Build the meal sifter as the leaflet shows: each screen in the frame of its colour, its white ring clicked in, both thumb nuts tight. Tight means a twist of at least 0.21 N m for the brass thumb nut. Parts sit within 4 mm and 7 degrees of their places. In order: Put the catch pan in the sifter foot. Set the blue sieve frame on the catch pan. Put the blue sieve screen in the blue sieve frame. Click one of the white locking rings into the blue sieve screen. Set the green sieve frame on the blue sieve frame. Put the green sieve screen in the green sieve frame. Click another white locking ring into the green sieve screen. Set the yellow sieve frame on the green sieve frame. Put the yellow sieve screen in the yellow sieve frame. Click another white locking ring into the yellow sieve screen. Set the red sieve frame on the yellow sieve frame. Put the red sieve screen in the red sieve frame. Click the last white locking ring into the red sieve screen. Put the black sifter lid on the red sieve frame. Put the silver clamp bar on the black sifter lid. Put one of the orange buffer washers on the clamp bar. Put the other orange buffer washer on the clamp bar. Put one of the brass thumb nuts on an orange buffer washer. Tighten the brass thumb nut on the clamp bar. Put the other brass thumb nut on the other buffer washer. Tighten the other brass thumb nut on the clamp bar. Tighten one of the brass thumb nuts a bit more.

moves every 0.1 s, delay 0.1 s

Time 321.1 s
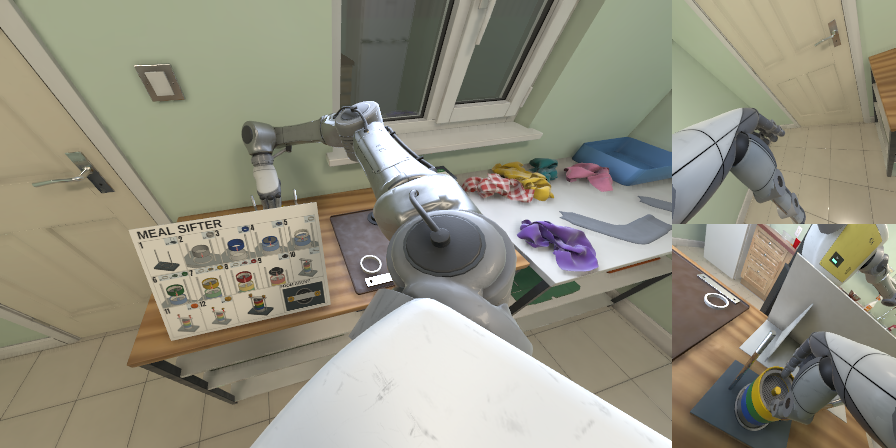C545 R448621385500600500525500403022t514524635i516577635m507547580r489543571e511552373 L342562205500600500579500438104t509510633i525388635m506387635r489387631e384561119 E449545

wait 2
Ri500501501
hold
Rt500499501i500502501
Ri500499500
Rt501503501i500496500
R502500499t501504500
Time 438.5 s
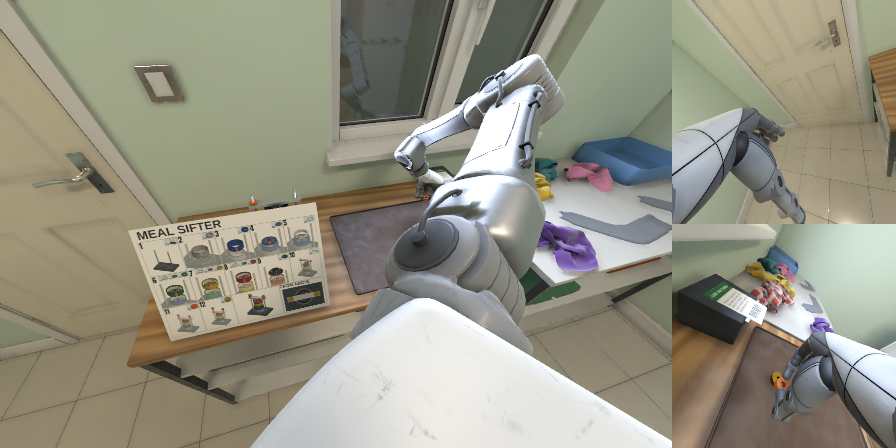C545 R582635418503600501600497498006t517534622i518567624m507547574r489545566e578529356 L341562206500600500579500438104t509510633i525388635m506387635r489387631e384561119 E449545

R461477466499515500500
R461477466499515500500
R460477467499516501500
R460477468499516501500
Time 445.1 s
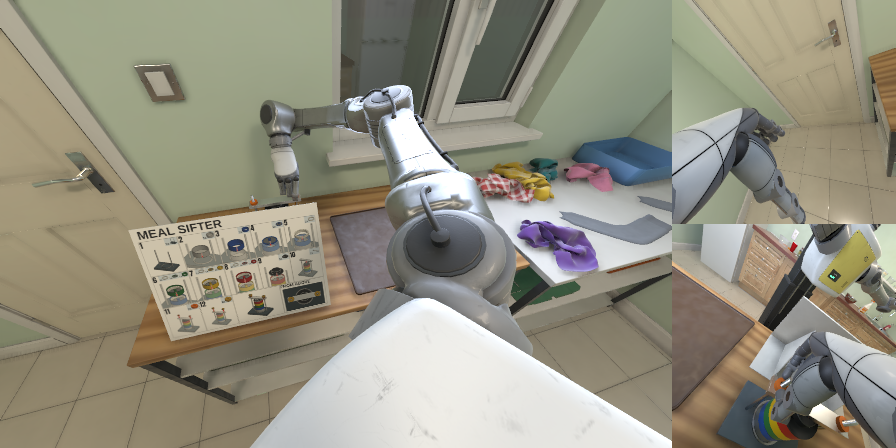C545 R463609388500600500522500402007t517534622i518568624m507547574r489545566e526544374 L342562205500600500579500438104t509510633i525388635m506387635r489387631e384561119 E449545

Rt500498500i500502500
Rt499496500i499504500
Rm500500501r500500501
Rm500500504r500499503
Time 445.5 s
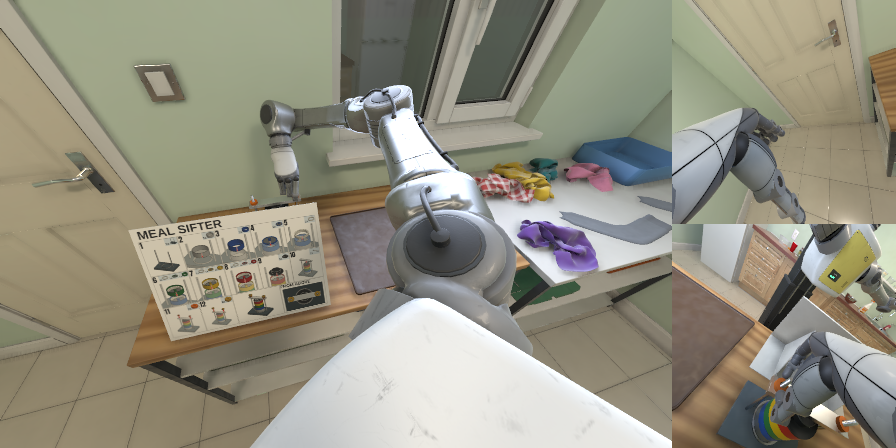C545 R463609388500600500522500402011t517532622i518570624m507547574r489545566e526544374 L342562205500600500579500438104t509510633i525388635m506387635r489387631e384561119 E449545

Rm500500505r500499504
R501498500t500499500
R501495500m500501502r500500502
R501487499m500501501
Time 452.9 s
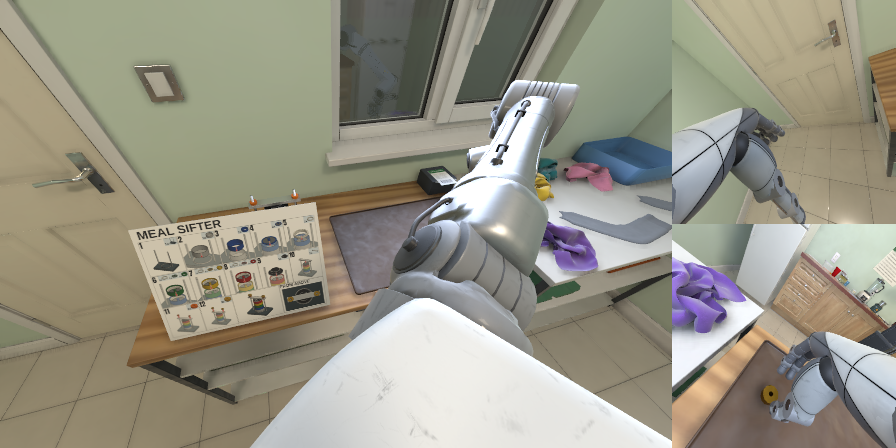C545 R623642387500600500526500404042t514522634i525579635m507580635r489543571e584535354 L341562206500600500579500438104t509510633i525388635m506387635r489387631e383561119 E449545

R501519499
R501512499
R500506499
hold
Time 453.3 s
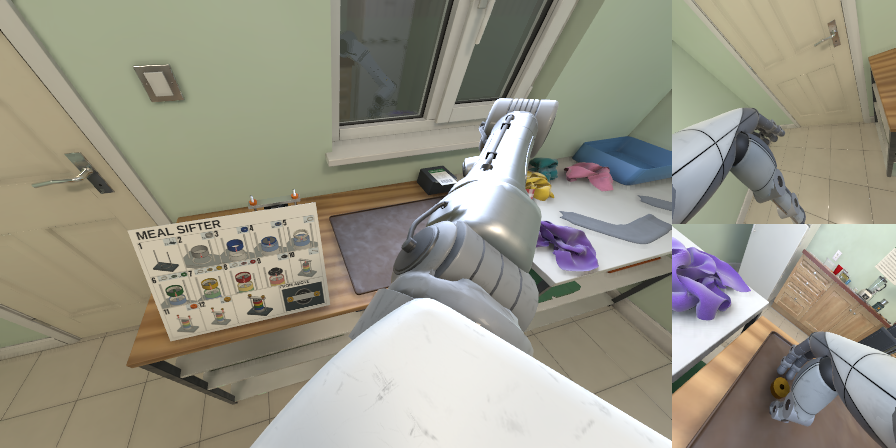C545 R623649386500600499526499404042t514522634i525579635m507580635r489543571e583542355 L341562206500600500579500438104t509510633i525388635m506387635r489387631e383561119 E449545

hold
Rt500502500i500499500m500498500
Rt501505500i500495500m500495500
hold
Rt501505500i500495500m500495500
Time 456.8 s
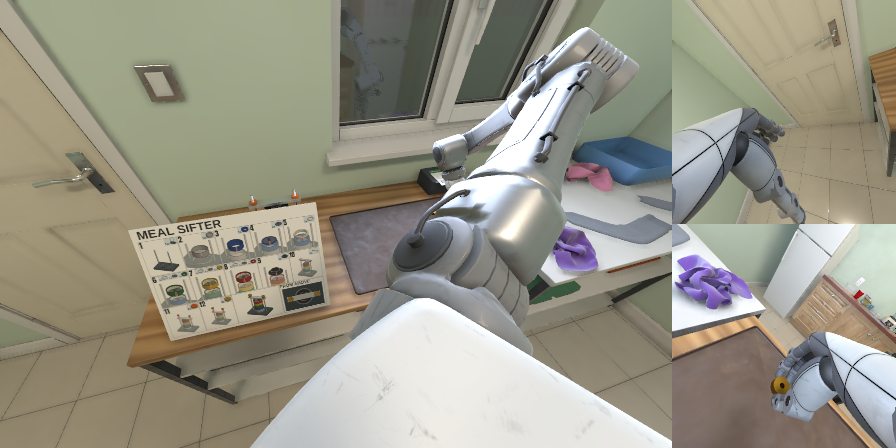C545 R596630386500600500556500417021t515532634i526569635m507569635r489547560e587520346 L341562206500600500579500438104t509510633i525388635m506387635r489387631e383560119 E449545

R446482497499482500500t501516496
R446482497500482500500t501517496
R447482498500482501500t501517495m500493498
R446482498499482501500t501517495
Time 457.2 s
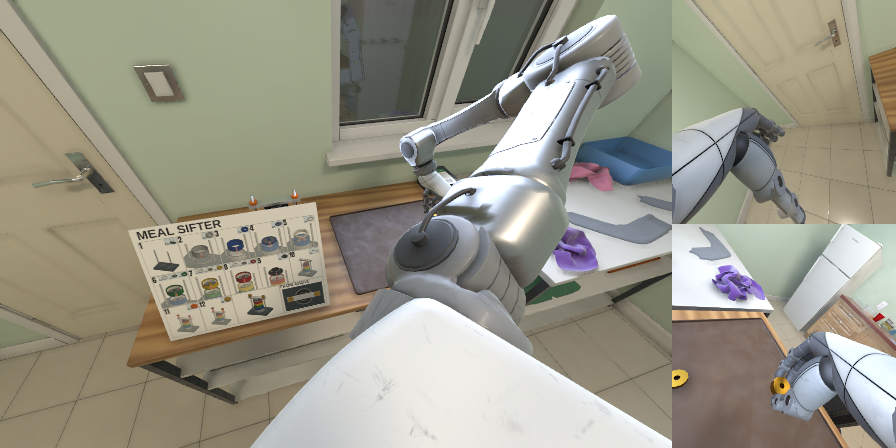C545 R573622385500600500576500435021t515531634i526569635m507569635r489547560e587518346 L341562206500600500579500438104t509510633i525388635m506387635r489387631e383560119 E449545

R447483498499483500500t501517495
R447483498500483500500t501516495
R447483497500483500500t501516495
R447483497499482500500t501516495
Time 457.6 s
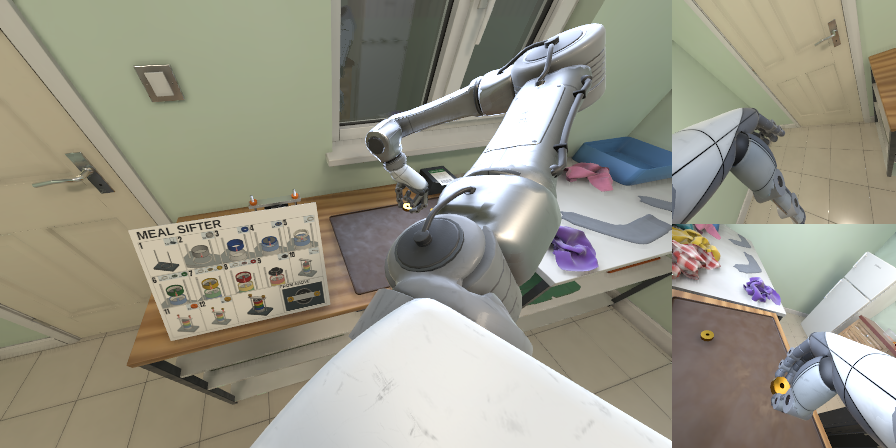C545 R550615384500600500590500457021t515532634i526569635m507569635r489547560e582521350 L341562206500600500579500438104t509510633i525388635m506387635r489387631e384560119 E449545

R447483497499482500500t501516495
R447482498500482501500t501516495e472509520
R447482498500482501500t501516495
R447482498500482500500t501516495
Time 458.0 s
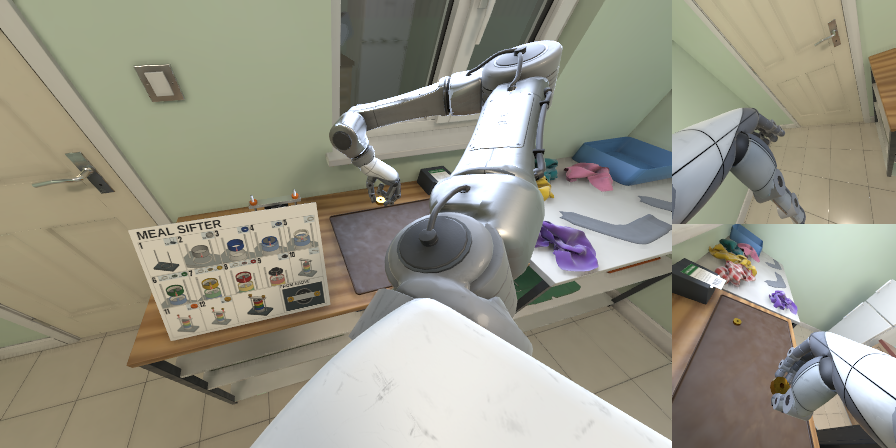C545 R528607383500600500598500482021t515532634i526569635m507569635r489547560e573525358 L341562206500600500579500438104t509510633i525388635m506387635r489387631e384560119 E449545

R447483497500482500500t501516495
R447483498500483500500t501516495
R447483498500483500500t501516495e459501516
R447482497500482501500t501516496e456491512
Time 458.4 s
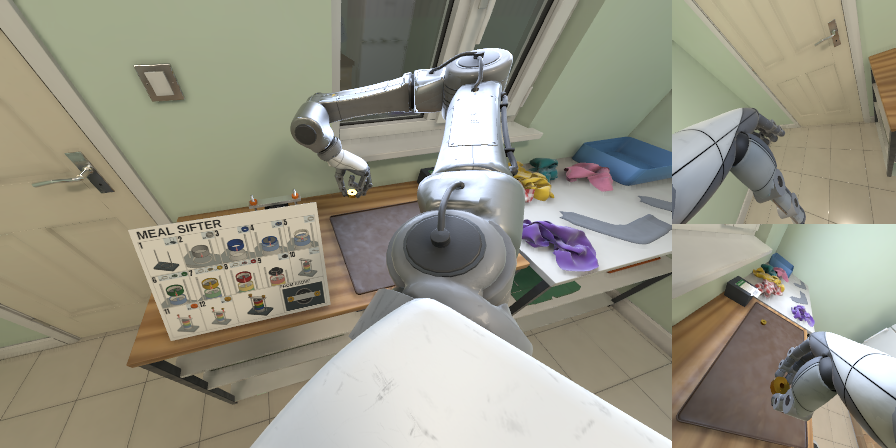C545 R505600383500600500600500508021t515532634i526569635m507569635r489547560e558528366 L341562206500600500579500438104t509510633i525388635m506387635r489387631e384560119 E449545

R447482497500482501500t501516496m499493497e454483508
R447482497501482500500t501516496e452480505
R448482498501482500500t501516495e451476501
R448483498500482501500t501516495e453474497
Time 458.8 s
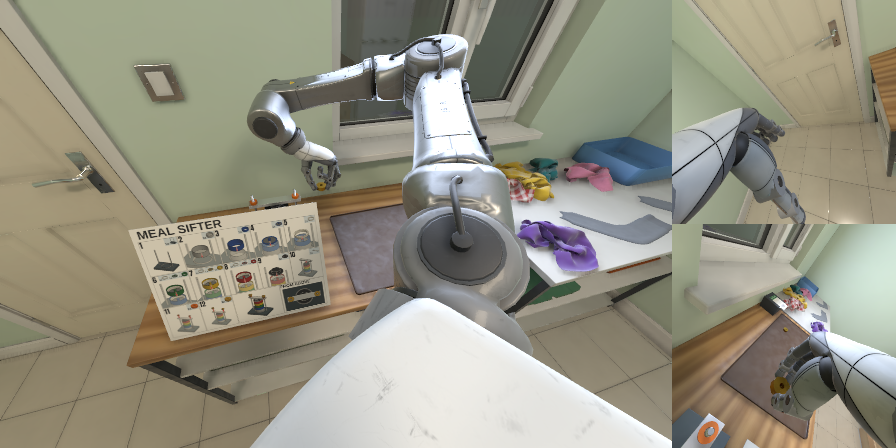C545 R482593382501600500594500534021t515532634i526569635m506569635r489547560e539522370 L342562206500600500579500438104t509510633i525388635m506387635r489387631e384561119 E449545

R447486498500482501500t501516495e451473493
R446491498500482501500t501516495e450480492
R446499498501483501500t501516495e452491493
R447508498501484501500t501516495e454502495
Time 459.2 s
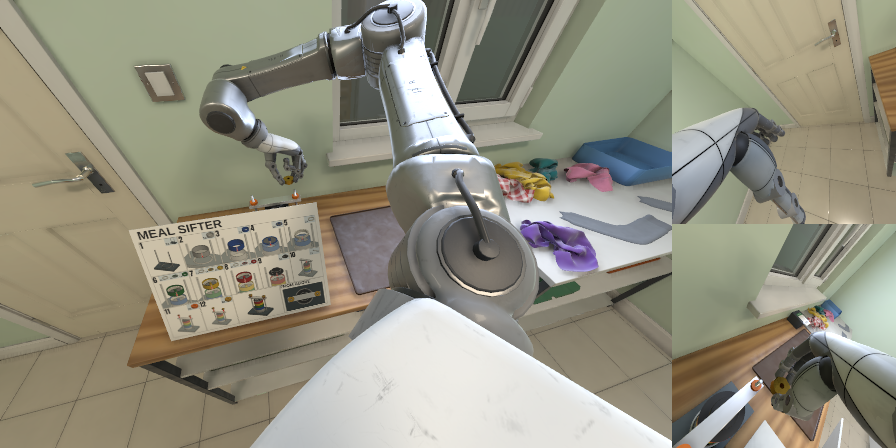C545 R459588381501600499582500558021t515532634i526569635m506569635r489547560e519512367 L342562206500600500579500438104t509510633i525388635m506387635r489387631e384561119 E449545

R454513499500486501500t501516495e459509496
R463515499500489501500t501516495e467510496
R473514499500492501500t501516495
R482511499500494502500t501516495
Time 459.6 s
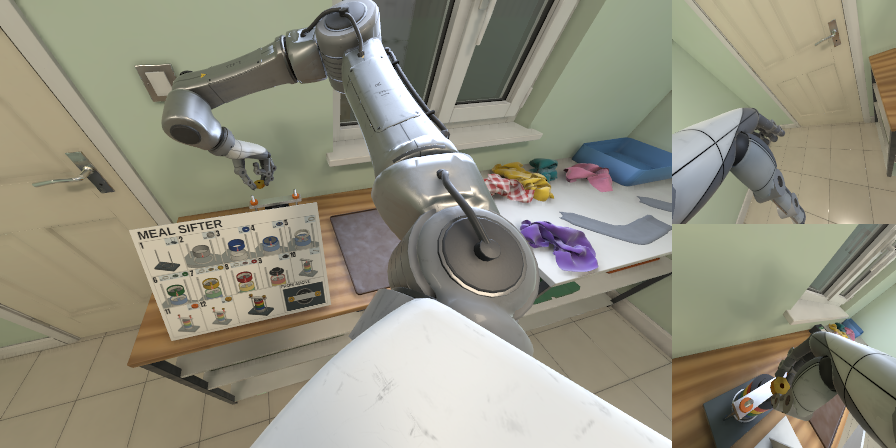C545 R439592381501600500568499573021t515532634i526569635m506569635r489547560e502514365 L342562205500600500579500438104t509510633i525388635m506387635r489387631e385561119 E449545

R490507500t501516495
R496503500501499501500t501516495
R499501500t501516496
Rt501516496
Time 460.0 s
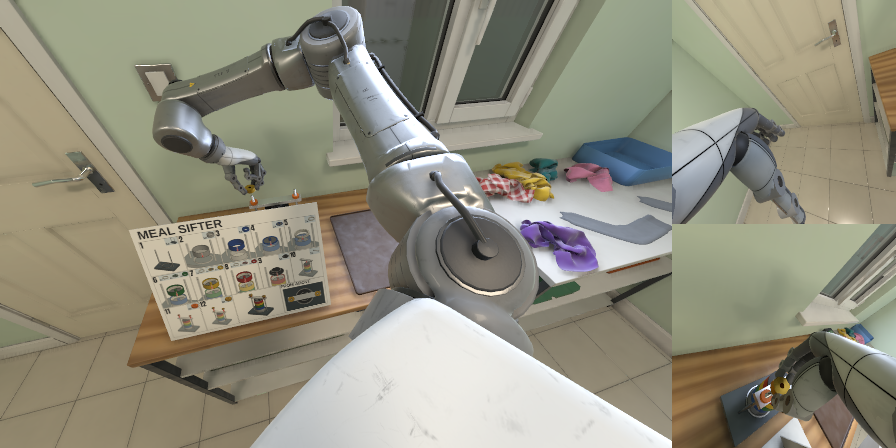C545 R433595380500600500564500577021t515532634i526569635m506568635r489547560e497516364 L342562205500600500579500438104t509510633i525388635m506387635r489387631e384561119 E449545

Rt501516495
Rt501516495
Rt501516495
Rt501516495
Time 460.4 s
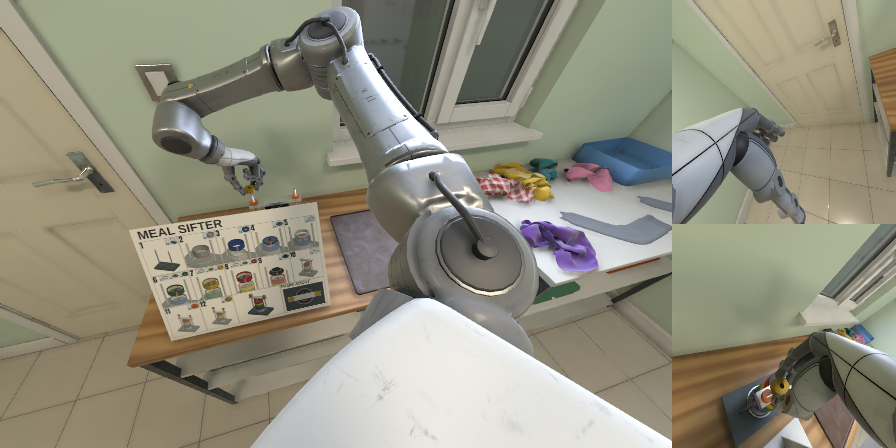C545 R432596380500600500564500577021t515532634i526569635m506568635r489547560e497516364 L342562205500600500579500438104t509510633i525388635m506387635r489387631e385561119 E449545

R503499500t501516495
R503500501t500516495
Rt500516495
R502499500t500516496
Rt500516496
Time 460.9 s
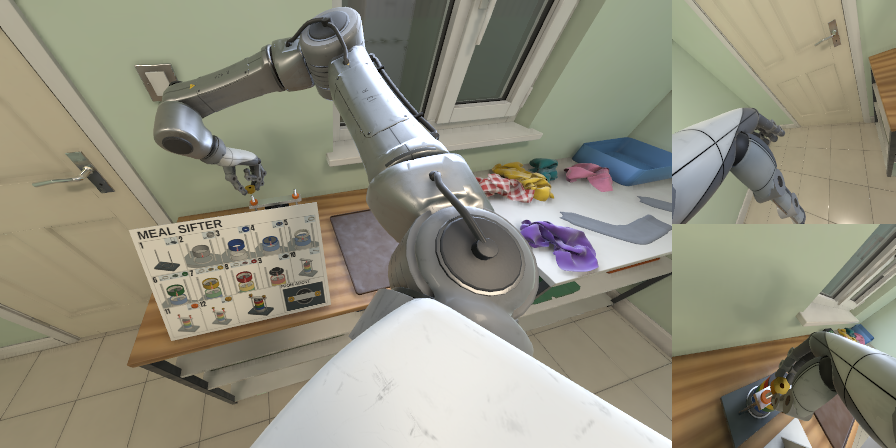C545 R433596381500600500564500577021t515532634i526569635m506568635r489547560e497516364 L342562205500600500579500438104t509510633i525388635m506387635r489387631e384561119 E449545

Rt500516495
Rt500516495
Rt500516495
Rt500516495
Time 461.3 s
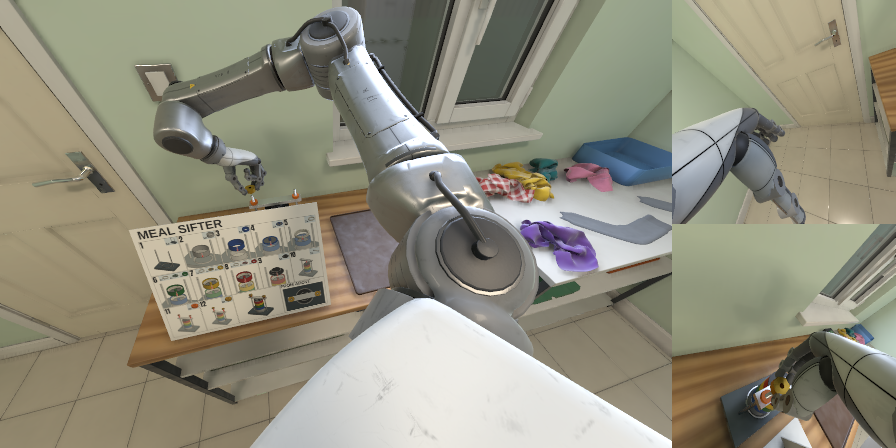C545 R433596380500600500564500577021t515532634i526569635m506568635r489547560e497516364 L342562205500600500579500438104t509510633i525388635m506387635r489387631e384561119 E449545

Rt500516495
Rt500516495
R502501500t500516495
R501504499t500516495
R501506499t500516495
R501505499t500516496
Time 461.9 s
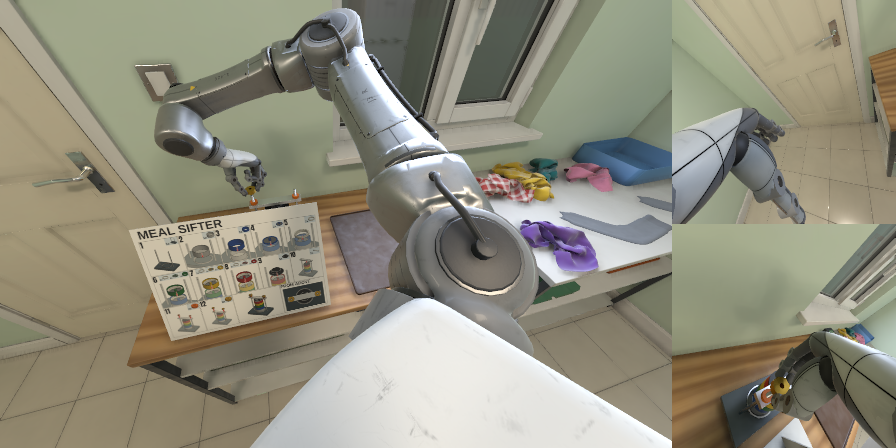C545 R433597380500600500564500577021t515532634i526569635m506568635r489547560e497516365 L342562205500600500579500438104t509510633i525388635m506387635r489387631e384561119 E449545

R501503500t500516496
R501502500t500516495
R502503500t500516495
R502504500t500516495
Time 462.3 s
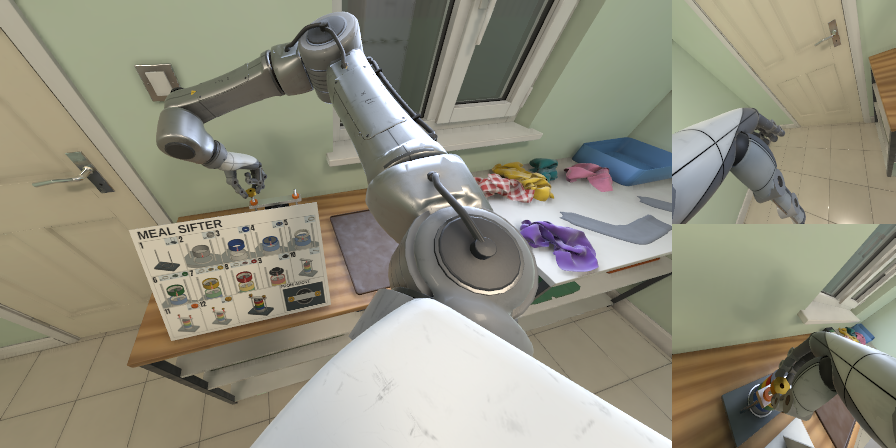C545 R433599380500600500564500577021t515532634i526569635m506568635r489547560e496517365 L342562205500600500579500438104t509510633i525388635m506387635r489387631e384561119 E449545

Rt500516495
R502501500t500516495
Rt500516495
Rt500516496
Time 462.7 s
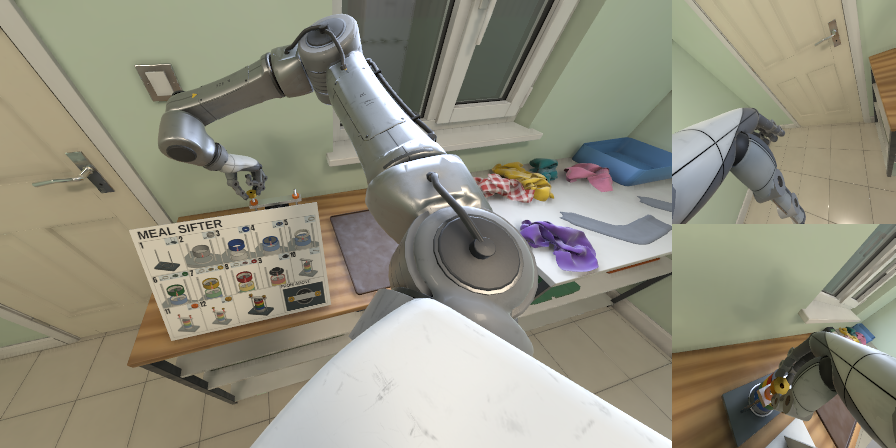C545 R433600380500600500564500577021t515532634i526569635m506568635r489547560e496518365 L342562205500600500579500438104t509510633i525388635m506387635r489387631e385561119 E449545

Rt500516496
R501500500t500516496
R501503500t500517495
R502506500t500517495
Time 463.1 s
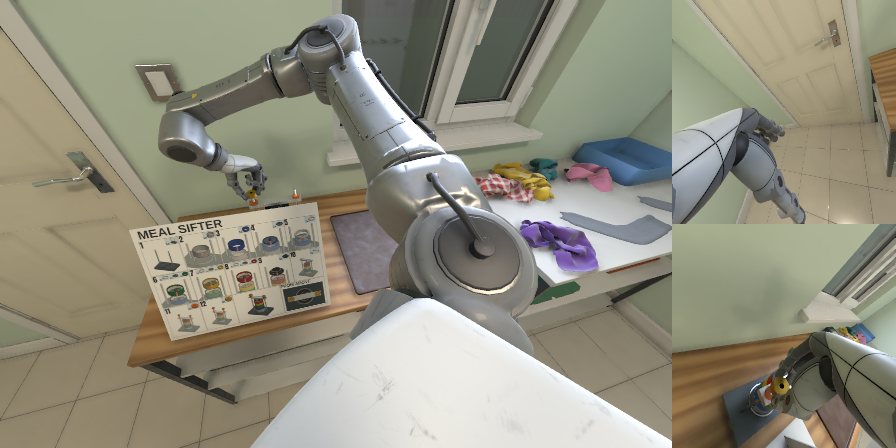C545 R433600380500600500564500577021t515531634i526569635m506568635r489547560e496518365 L342562205500600500579500438104t509510633i525388635m506387635r489387631e384561119 E449545

R502506500t499516495
R502505500t499517495
R502503501t499517495
R502501501t499517495
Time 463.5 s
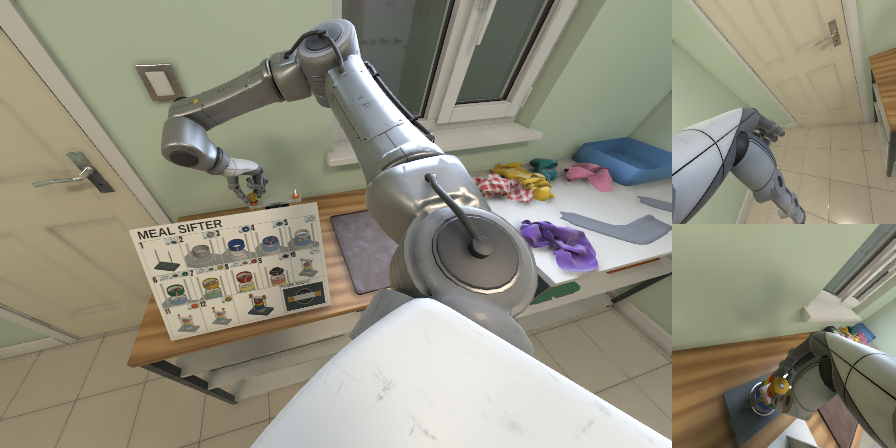C545 R433603380500600500564500577021t515531634i526569635m506568635r489547560e496519365 L342562205500600500579500438104t509510633i525388635m506387635r489387631e385561119 E449545

Rt499517495m501495498
Rt499517495
Rt499517495
Rt499517495
Rt499517495
Rt499517495
R502500501500510500500t499516495
R502500501500531500500t499515496i498492498m499496499
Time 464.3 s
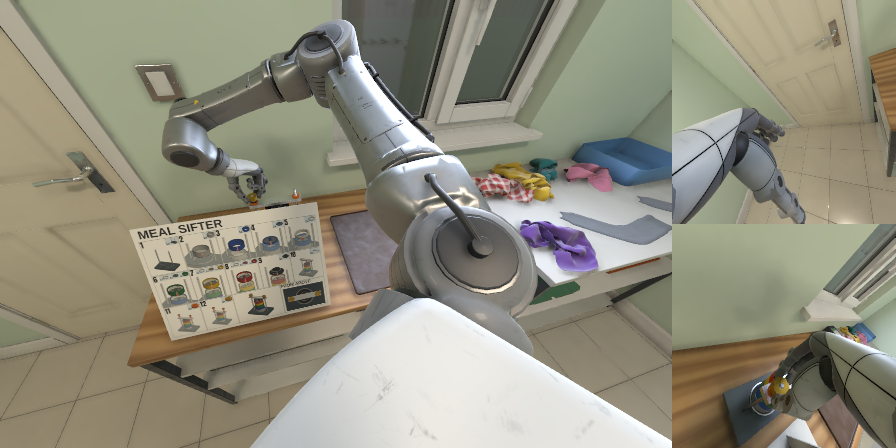C545 R433603380500600500565500576021t515531634i526569635m507568635r489547560e496520365 L342562206500600500579500438104t509510633i525388635m506387635r489387631e384561119 E449545

R502501501500547500500t499515496i498493498e474518495
R502501500500554500500t499515496e472513492
R503500500500556500500t499514496e476510492
R503500500500555500500t499514496
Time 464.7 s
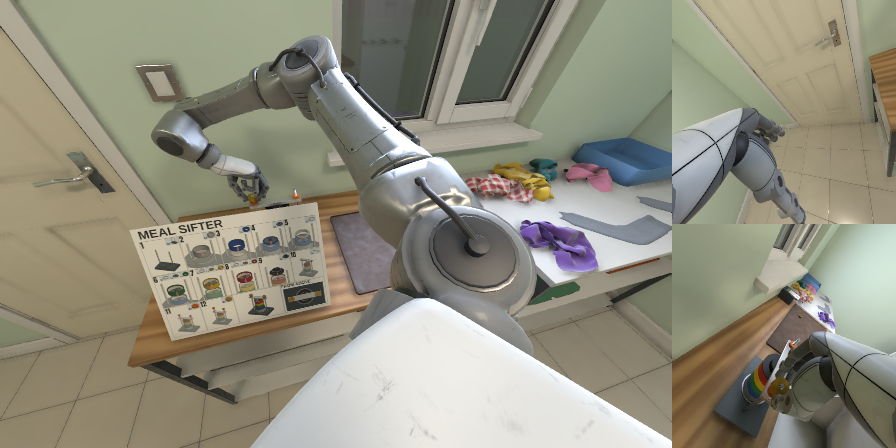C545 R433603380500600500598500519021t515531634i525568635m506568635r489547560e488524363 L342562206500600500579500438104t509510633i525388635m506387635r489387631e385561119 E449545

R503500500500555500500t499514496i499494499
R503501500500555501500t499514496
R503501500500555501500t499514496m501497499
R503501500499556501500t499514496e519518511
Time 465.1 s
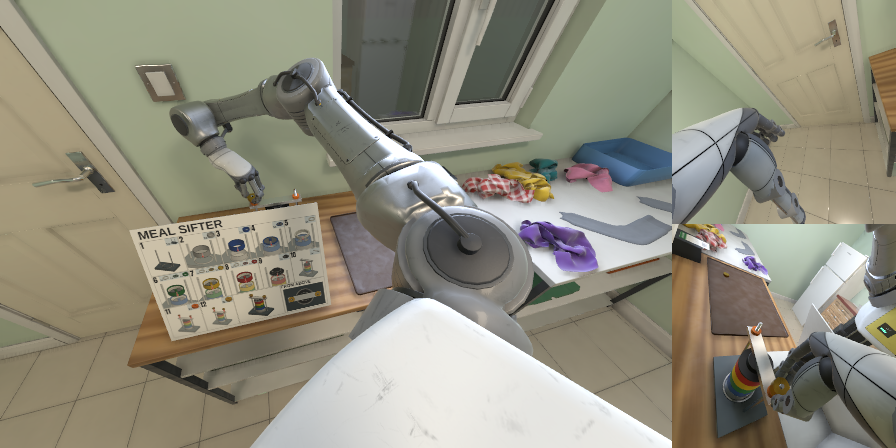C545 R433603380500600501582501442022t515530634i525568635m506568635r489547560e485532364 L342562205500600500579500438104t509510633i525388635m506387635r489387631e385561119 E449545

R503501500499556501500t499515496
R503500500499555501500t499515496m500498499
R503501500499555501500t499515496
R503501500499556501500t499515496
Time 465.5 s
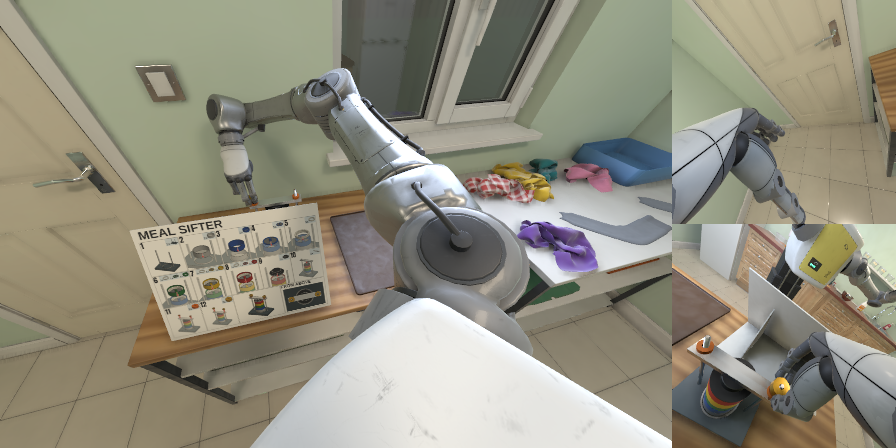C545 R433603380501600501515501401022t515530634i525568635m507568635r489547560e497537369 L342563205500600500579500438104t509510633i525388635m506387635r489387631e385561119 E449545

R503500500499556501500t499514496
R503500499499556501500t499515496
R503501499500555501500t499515496
R503501499500556502500t499514496
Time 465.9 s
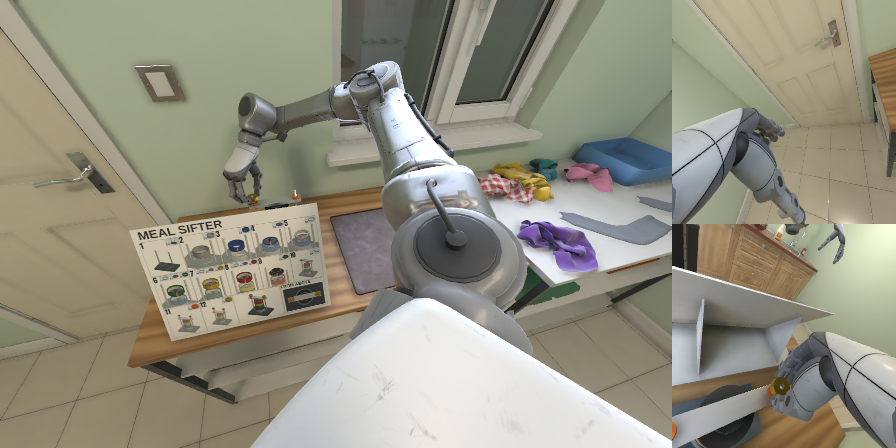C545 R432603380502600501439502421022t515531634i525568635m507568635r489547560e519535373 L342562205500600500579500438104t509510633i525388635m506387635r489387631e384561119 E449545

R503500499500555502500t499514496m500496499
R502500498500552502500t499514496
R502500498500544502500t498513497e509467491
R502500498500526502500t498513497
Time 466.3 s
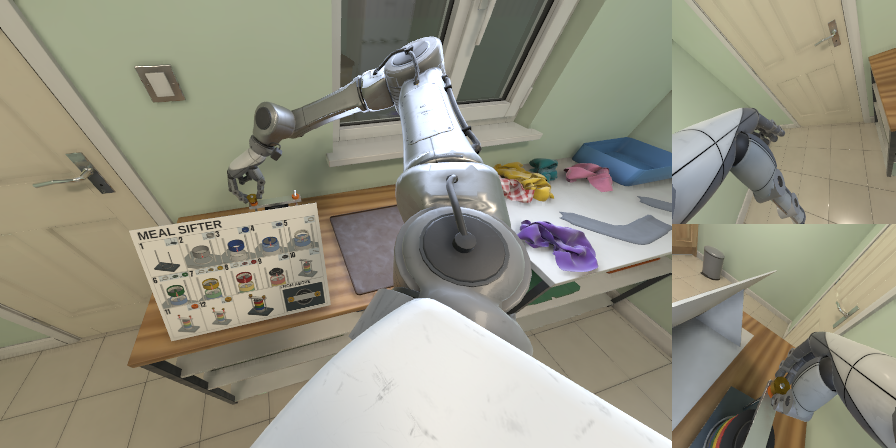C545 R432604380501600500401501486022t515531634i525569636m507569635r489547560e535525371 L342562205500600500579500438104t509510633i525388635m506387635r489387631e384561119 E449545

Rt498513497i499492498
Rt498513496
Rt498513496
Rt499508498i500495499m500497499
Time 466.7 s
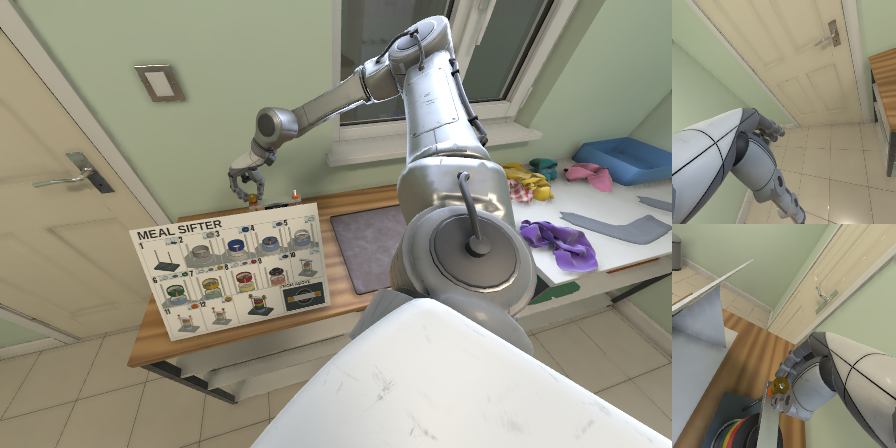C545 R433603380500600500400500501022t515532634i525569636m507569635r489547560e536519369 L342562205500600500579500438104t509510633i525388635m506387635r489387631e384561119 E449545

Rt500502500i500499500m500499500
Rt500499500i499500500m500501500
Rt500499500i499501500
Rt500499500m500501500
R501500499t500499500i500501500m500501500
Rt499496500i500504500m500504500
Rt499493500i500509499m500508500r500498504
Ri501507500m500508500r500499506
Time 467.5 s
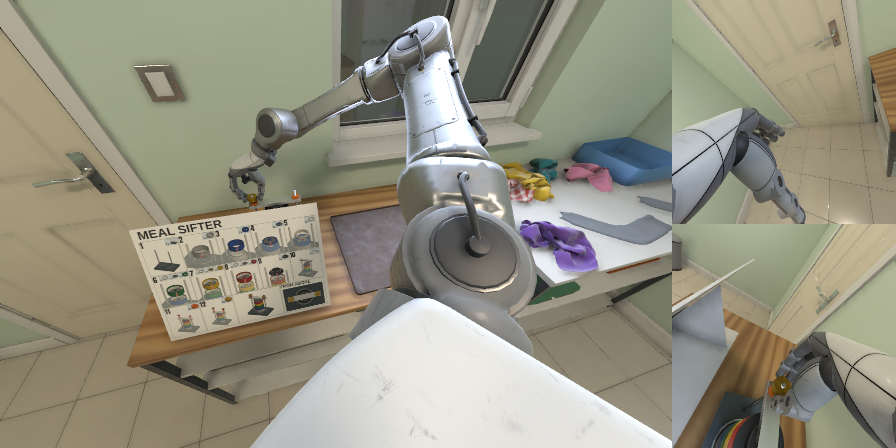C545 R433604380500600500400500501028t515529634i525572636m507572635r489547560e536519369 L342562205500600500579500438104t509510633i525388635m506387635r489387631e384561119 E449545

Ri501504500m500504500r500499506
Rr500499506
Rr500498505
R501499499500494500500
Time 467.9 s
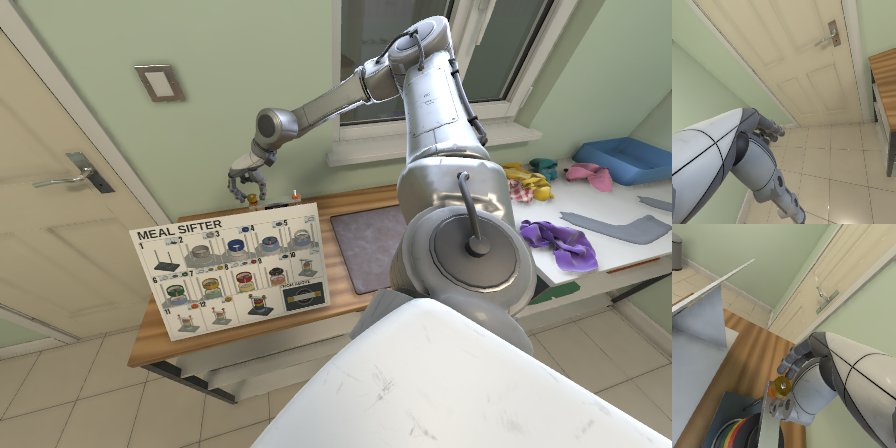C545 R433604380500600500400500501040t514523634i526579636m507579635r489545567e536519369 L342562205500600500579500438104t509510633i525388635m506387635r489387631e384561119 E449545

R501500499500476499500
R501500500500459499500r500500501
R501500501499450500500
R501500500499446501500
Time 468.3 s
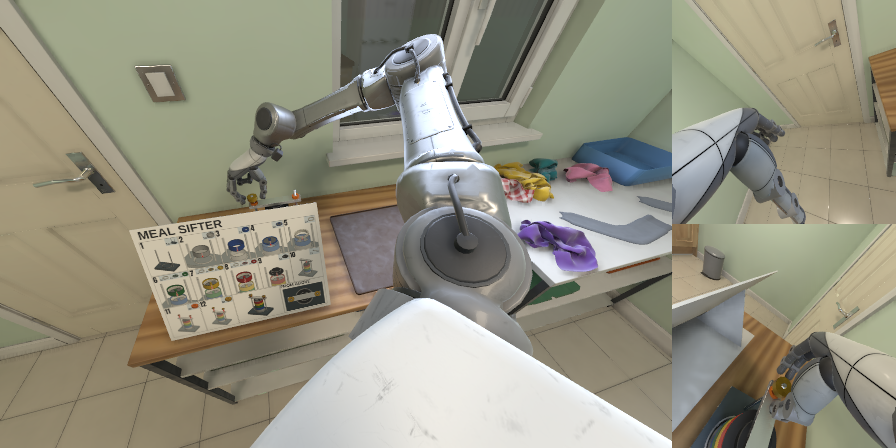C545 R433604380501600501405501469041t514522634i526579636m507579635r489543571e534526371 L342562206500600500579500438104t509510633i525388635m506387635r489387631e384561119 E449545

R500500499499445500500
R500499499500445500500
R500498499500445499500
R501499499500444499500e437508491
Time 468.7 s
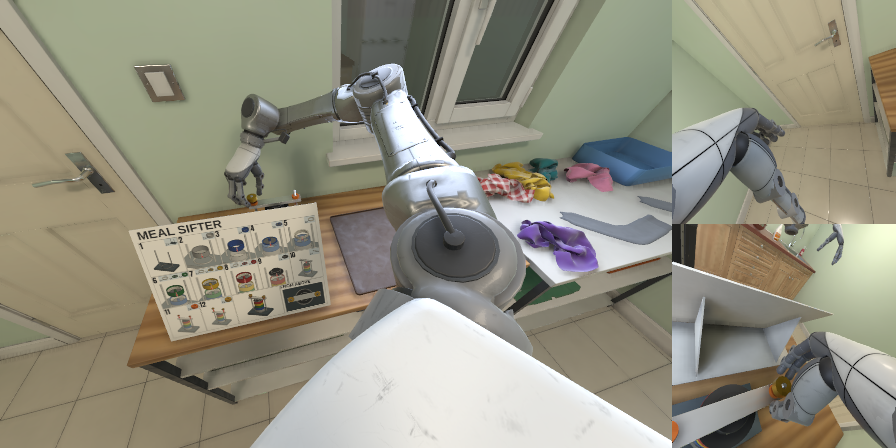C545 R433604380499600500455500411041t514522634i526579636m507579635r489543571e518536373 L342562205500600500579500438104t509510633i525388635m506387635r489387631e384561119 E449545

R501499498500445498500
R500499498501445498500
R500498499501445499500
R501498499501445499500
